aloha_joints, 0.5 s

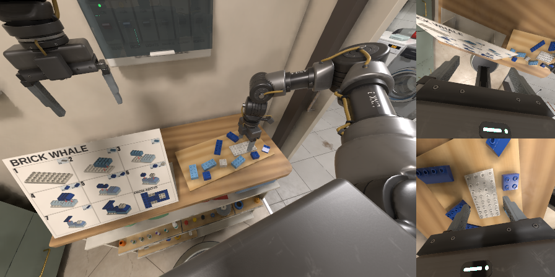R joints 104 51 -123 109 -67 2 60, 472 -384 62, 0 0 -100, -100 7 0, 74. L joints 156 -1 -146 96 -27 61 -172, 497 101 402, 0 0 -100, 0 -100 0, 110. Torso joints 744. Head -24 48. Camera 122 -32 599, 61 -27 -74, -41 -91 0
[2.715, -0.009, -2.556, 1.671, -0.468, 1.057, -3.010, 1.00, 1.822, 0.899, -2.138, 1.908, -1.174, 0.029, 1.044, 0.67, 0.744, -0.419, 0.833]

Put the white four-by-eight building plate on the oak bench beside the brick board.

[2.715, -0.010, -2.556, 1.671, -0.468, 1.057, -3.009, 1.00, 1.769, 0.886, -2.142, 1.878, -1.140, -0.001, 1.029, 0.67, 0.744, -0.418, 0.834]
